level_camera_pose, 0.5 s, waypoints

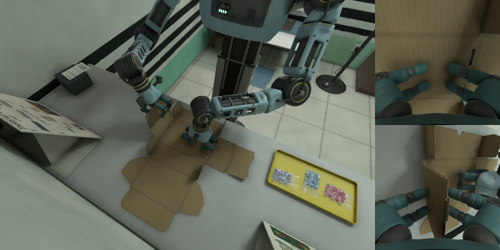R -103 563 437, 40 89 -21, 79 -45 -41, 30, tips 19 -23 109, 19 23 109, -19 23 109, -19 -23 109. L 43 657 359, 0 100 0, 89 0 -46, 29, tips 18 23 109, 19 -22 109, -19 -23 109, -19 23 109. Base. Camera 653, -1 82 57, 100 1 0
R474641359540589479579455459030t500500500i500500500m500500500r500500500 L511664340500600500589500454029t500500500i500500500m500500500r500500500 B500500500

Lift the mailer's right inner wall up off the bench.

R486638353551582473573443462029t500501500 L511666340500600500589500454034t501502503i500498502m500497502r500501501
